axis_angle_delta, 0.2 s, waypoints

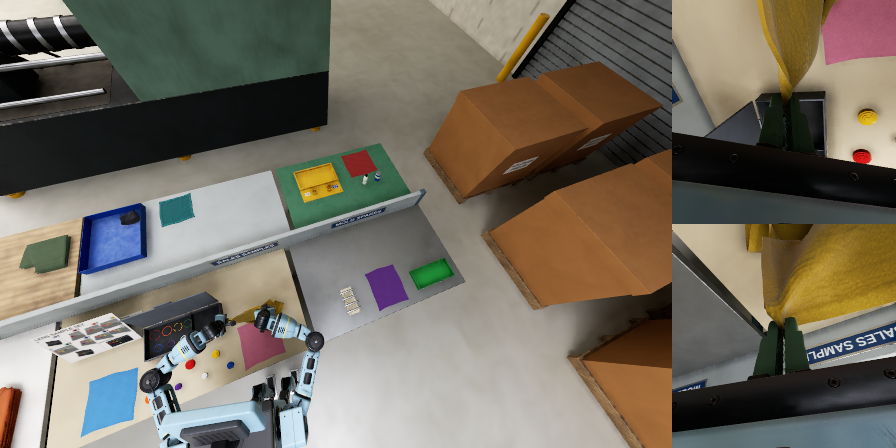R 567 -132 300, 42 2 -91, 3 100 4, 5. L 541 116 306, 28 0 -96, -93 25 -27, 5. Base. Camera 343 -441 1829, 42 -14 -90, -21 -98 6

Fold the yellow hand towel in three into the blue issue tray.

right position: -0.2 -1.0 5.0; rotation: 0.20 -0.54 -0.82 2.4; gripper: 0.6
left position: 0.3 -0.9 4.8; rotation: 0.08 -0.99 -0.12 4.1; gripper: 0.6
